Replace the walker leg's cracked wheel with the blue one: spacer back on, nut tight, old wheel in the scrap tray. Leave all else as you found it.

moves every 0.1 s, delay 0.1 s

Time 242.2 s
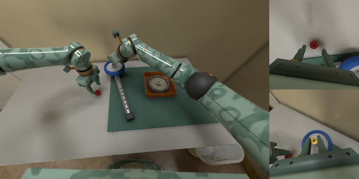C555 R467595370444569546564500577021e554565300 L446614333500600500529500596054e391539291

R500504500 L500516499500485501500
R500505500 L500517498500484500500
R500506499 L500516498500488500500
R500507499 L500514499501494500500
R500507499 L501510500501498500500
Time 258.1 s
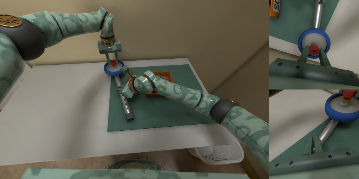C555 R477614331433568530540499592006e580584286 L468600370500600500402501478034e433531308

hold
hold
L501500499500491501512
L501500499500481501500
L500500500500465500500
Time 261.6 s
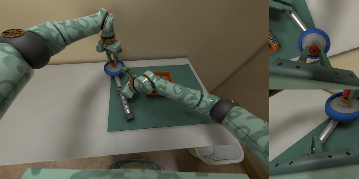C555 R477615331433568530540499592006e580584286 L468600370500600500418500557034e432538308

L500500499500556500500
L500500499500556500500
L500500500499556500500
L500500500499556500500
L500500500499556500500
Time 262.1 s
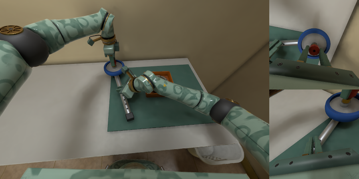C555 R477615331433568530540499592006e580584286 L468600370500600500505500600034e432536308

L500500500499557500500
L500500500499557500500
L500500500499556500500
L500500500499556500500
L500500500499556500500
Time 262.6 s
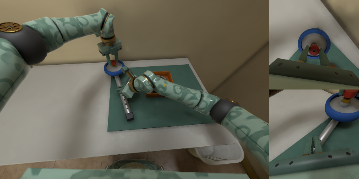C555 R477615331433568530540499592006e580584286 L468600370500600501587500549034e432534308

L500500500499556500500
L500500500499556500500
L500500500499556499500
L500500500499556500500
L500500500500556500500
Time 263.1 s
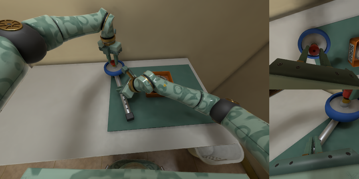C555 R477615331433568530540499592006e580584286 L468600370500600500588500452034e432533308

L500500500500556500500
L500500500500556500500
L500500500500557500500
L501500500499557500500
L501500500499556500500
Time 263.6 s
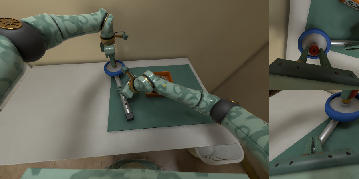C555 R477615331433568530540499592006e580584286 L468600370500600500506500400034e433532308

L501500500500556500500
L500500499500556499500
L500500499499556500500
L500500499499556500500
L501500499499553500500
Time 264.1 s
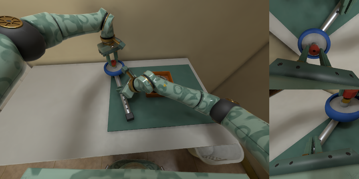C555 R477615331433568530540499592006e580584286 L468600370500600500419500442034e433531308

L500500499500534500500
L500500499500513500500
hold
hold
L500500499499491500512
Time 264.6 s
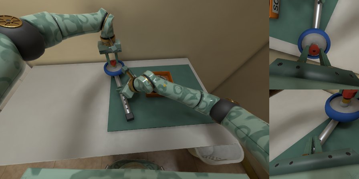C555 R477615331433568530540500592006e580584286 L468600370500600500402500478034e433531308

L500500499499481500500
L500500500500465501500
L500500500501451501500
L500500500501444500500
L500499500500443500500
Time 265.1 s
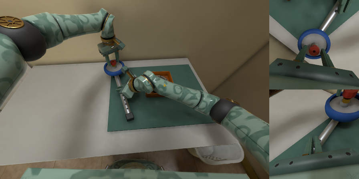C555 R477615331433568530540499592006e580584286 L468600370500600500429500429046e433532308

L500499500500443500500
L500500500500442500500
L499500500501442500500
L500500500500443500500
L500500500500443500500
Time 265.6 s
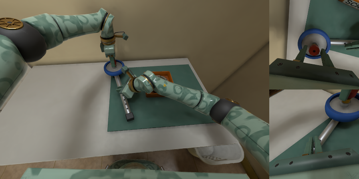C555 R477615331433568530540499592006e580584286 L468600370500600500524500403046e433532308

L500500499500443501500
L500499499501443501500
L500499500501443500500
L500500500500443500500
L500500500500443500500
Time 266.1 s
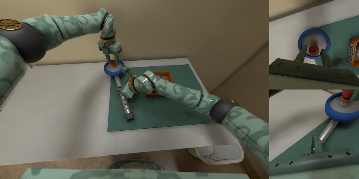C555 R477615331433568530540499592006e580584286 L468600370500600500596500471046e432533308

L500500500500443500500
L499500500500443500500
L500500500500443501500
L500500500500442501500
L500500499500442500500
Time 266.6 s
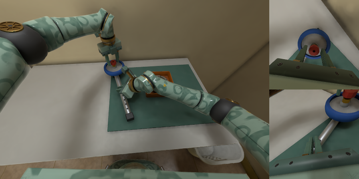C555 R477615331433568530540499592006e580584286 L468600370500600500575500567046e432534308

L500499500501443500500
L500499500501443500500e498506501
L500500500500443501500
L500500499500443500500
L501500499500443500500
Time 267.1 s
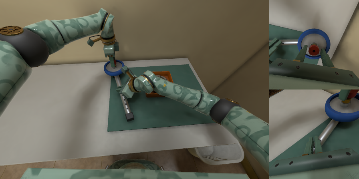C555 R477615331433568530540499592006e580584286 L468600370500600500481500598046e432536308

L500499500500443500500
L500500500500445500500
L500500500500457500500
L500500499500476500475
L500500500500509500500
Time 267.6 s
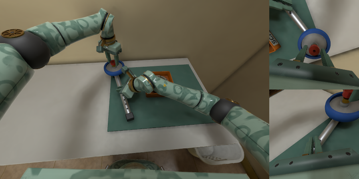C555 R477615331433568530540499592006e580584286 L468600370500600500412500547046e432538308

L500500500500538500500
L500500500500553500500
L500500500500557500500
L500500500500557500500
L500500500500556500500
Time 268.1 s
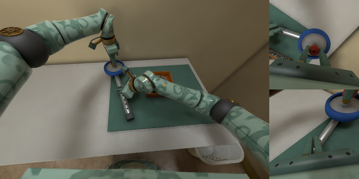C555 R477615331433568530540499592006e580584286 L468600370500600500466500594034e431537308

L500500500500556500500
L500500500499556500500
L500500500499556500500
L500500500499556500500
L500500500499557500500
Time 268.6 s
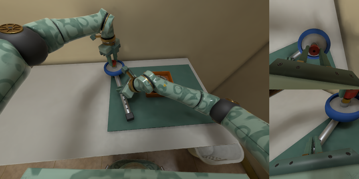C555 R477615331433568530540499592006e580584286 L468600370500600500561500579034e432535308

L500500500499557500500
L500500500499556500500
L500500500499556500500
L500500500499556500500
L500500500499556500500
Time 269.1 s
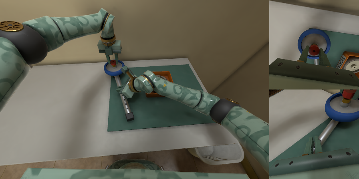C555 R477614331433568530540499592006e580584286 L468600370500600500599500490034e432534308

L500500500500556500500
L500500500500557500500
L500500500499557500500
L500500500499556500500
L500500500500556500500
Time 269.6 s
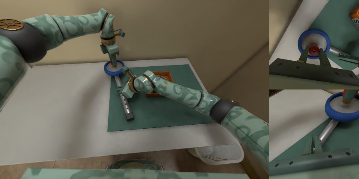C555 R477614331433568530540499592006e580584286 L468600370500600500544500410034e433533308

L500500500500556500500
L500500500499556500500
L500500500500557500500
L500500500500557500500
L500500500499556500500
